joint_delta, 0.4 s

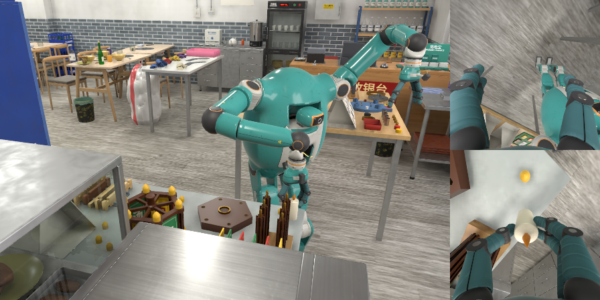R joints 76 67 -68 103 86 -83 -37, 462 -255 93, 0 0 -100, 0 100 0, 26, tips 0 -22 144, 12 21 146, -12 21 146. L joints 6 136 21 109 -43 86 -60, 340 328 370, 0 0 -100, 0 -100 0, 126, tips 0 75 145, 12 -74 147, -12 -74 147. Torso joints 474. Base. Camera 1369 -887 756, -85 35 -39, 38 93 0

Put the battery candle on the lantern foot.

R498542515523523493483485t500532483i500475490m500475490 L501500500501500500501500 B500500500
